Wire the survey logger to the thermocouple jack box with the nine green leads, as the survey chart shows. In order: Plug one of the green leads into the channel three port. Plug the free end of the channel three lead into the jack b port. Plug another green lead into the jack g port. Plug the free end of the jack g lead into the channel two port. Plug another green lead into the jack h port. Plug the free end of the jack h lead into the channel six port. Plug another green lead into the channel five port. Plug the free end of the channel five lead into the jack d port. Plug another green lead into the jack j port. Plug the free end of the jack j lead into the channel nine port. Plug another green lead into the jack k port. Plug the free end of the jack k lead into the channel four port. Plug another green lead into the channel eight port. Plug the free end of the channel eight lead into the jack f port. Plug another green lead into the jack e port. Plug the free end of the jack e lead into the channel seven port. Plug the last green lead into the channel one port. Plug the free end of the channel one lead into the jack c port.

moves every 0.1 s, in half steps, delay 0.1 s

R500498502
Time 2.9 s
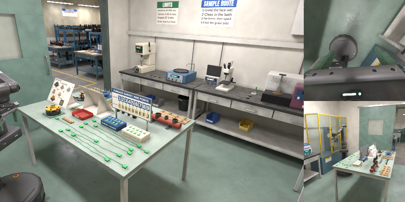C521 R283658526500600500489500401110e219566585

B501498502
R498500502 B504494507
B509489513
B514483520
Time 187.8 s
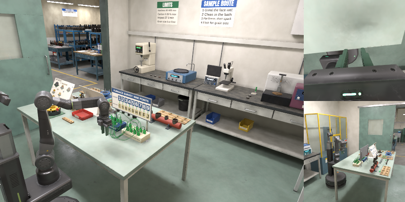C521 R421691568500600500578500437034e333619545

R498446501e497458500
R498452501e499458498
R499458498e500458500
R499460498e500458500
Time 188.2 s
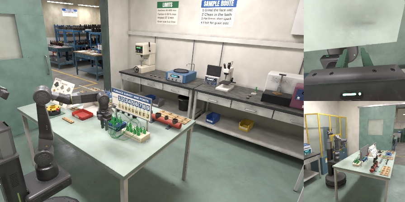C521 R421680568500600500578500437034e332610545

R498458501e500458500
R498456501e500458500
R500458500e500458500
R499458498e500458500
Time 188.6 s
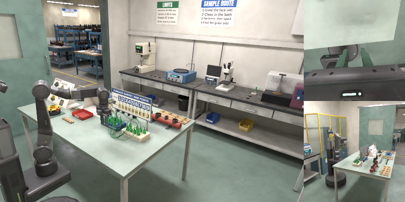C521 R421671568500600500578500437034e332601545

R497458500e500458500
R498458501e500458500
R498458501e500458500
R500458500e500458500
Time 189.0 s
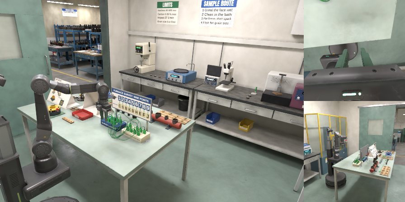C521 R421662568500600500578500437034e332592545

R499458498e500458500
R497460500e500458500
R498458501e500458500
R498458501e500458500
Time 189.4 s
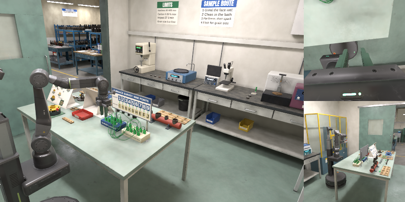C521 R421654567500600500578500437034e332583545

R500456500e500458500
R497458500e500458500
R497462500e500458500
R497470500e500458500
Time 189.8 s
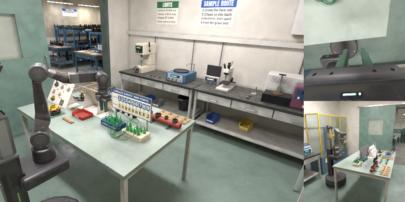C521 R421645568500600500578500437034e332573545

R500478500e501470502
Re500486500
hold
hold
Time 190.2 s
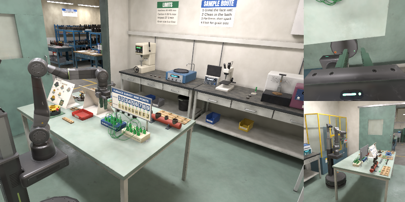C521 R421640568500600500578500437034e333567545

hold
B500497500
B499492501
B498484503
R500498497 B497477504
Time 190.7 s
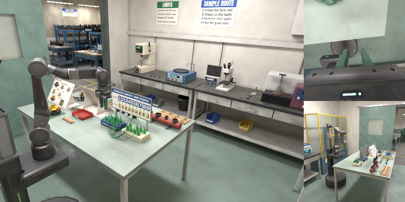C521 R422640567500600500578500437034e334567544

B496470505
B495463506
B494457507
B493451508
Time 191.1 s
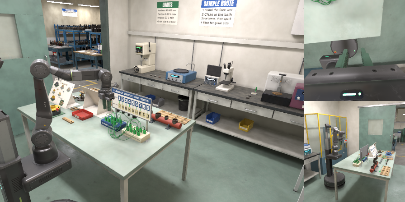C521 R430640560500600500579500438034e342567535

B493446509
B492441510
B492438510
B491434511
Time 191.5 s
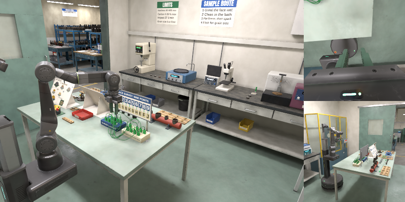C521 R445640546500600500580500440034e357567519

B491431511
B491429512
B491428512
B490427512
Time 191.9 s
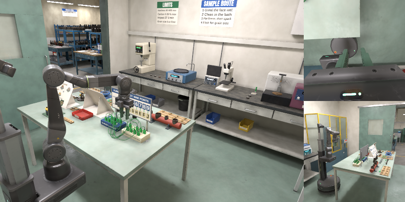C521 R465640529500600500582500443034e378567500

B490427512
B491428512
B491430512
B491433511
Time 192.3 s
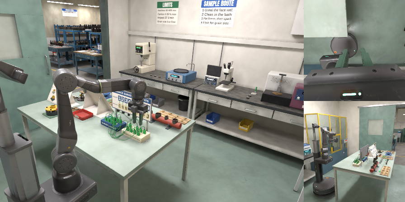C521 R486640512500600500584500446034e401567479

B491436510
B492439510
B493443510
B494449509
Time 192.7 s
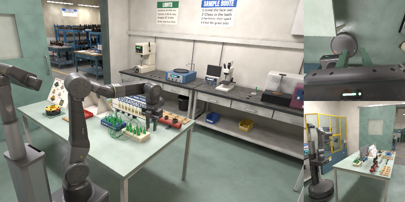C521 R506640497500600500586500449034e422567462

B494454507
B494460506
B495466506
B496473505
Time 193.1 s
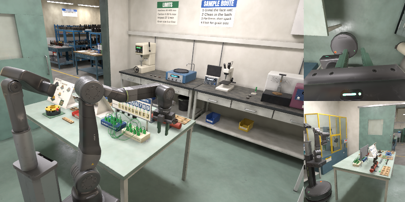C521 R521640487500600500587500451034e437567450

B497480503
B498488502
B500494501
B502495503
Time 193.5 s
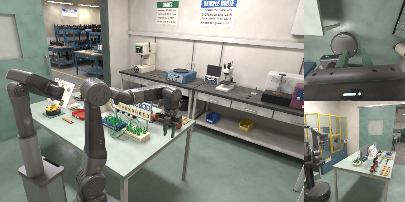C521 R528640482500600500588500452034e444567444

B506489509
B511479517
B516469524
B521460531
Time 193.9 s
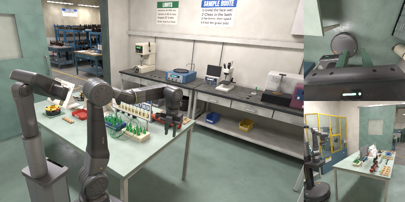C521 R531640485500600500589500454034e449567445

B524454536
B527448540
B530444544
B532441547
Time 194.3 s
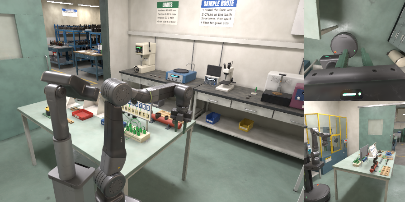C521 R546640495500600500593500464034e469567447

B533440548
B533440548
B532442546
B530445544
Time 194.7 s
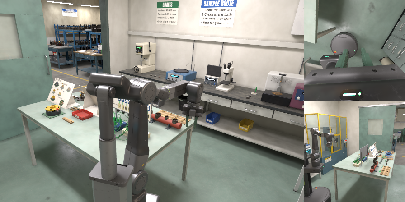C521 R564640512500600500597500477034e494567453

B527449540
B524454536
B520462530
B516470524
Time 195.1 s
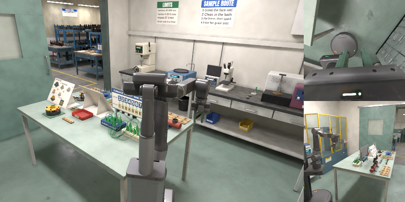C521 R578640529500600500599500489034e515567462

B511479517
B506488510
B502495503
B504497501
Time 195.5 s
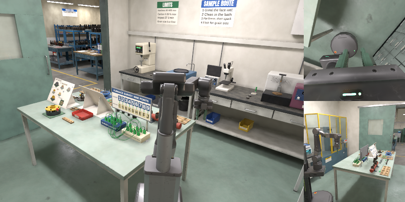C521 R583640537500600500600500495034e524567466

B509493502
B515488503
B520484504
B524481506
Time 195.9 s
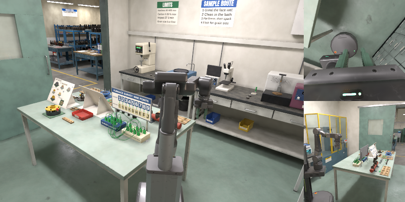C521 R584640540500600500600500495034e527567469

B529477507
B534473508
B538470509
B542467510
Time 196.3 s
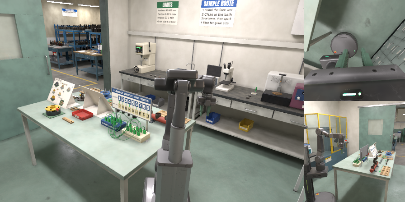C521 R593640553500600500600500497034e536567481

B545465510
B548462511
B551460512
B554458513
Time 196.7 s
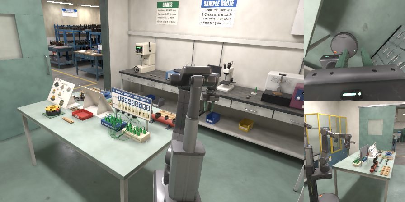C521 R605640573500600500600500500034e551567500

B556457513
B557456514
B558455514
B559454514
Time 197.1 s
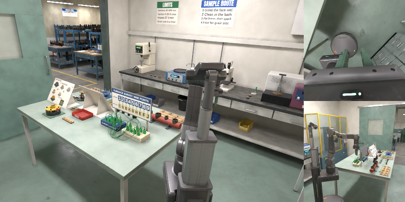C521 R619640600500600500600500504034e568567524

B559454513
B558455513
B557456513
B555457513
